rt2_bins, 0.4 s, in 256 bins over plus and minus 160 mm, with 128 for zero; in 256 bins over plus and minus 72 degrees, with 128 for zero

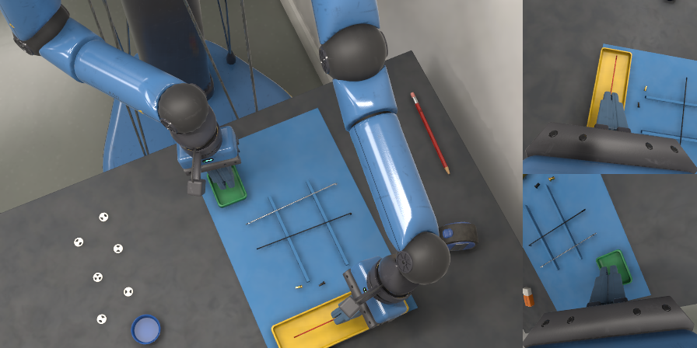R 374 -41 898, 27 15 -95, -23 -95 -22, 5. L 670 47 906, 4 -48 -87, -100 -1 -4, 1. Base. Camera 788 -152 2153, -30 13 -95, 39 92 0

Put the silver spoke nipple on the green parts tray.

0 128 128 127 128 128 128 255 129 128 128 128 128 128 255 128 128 128
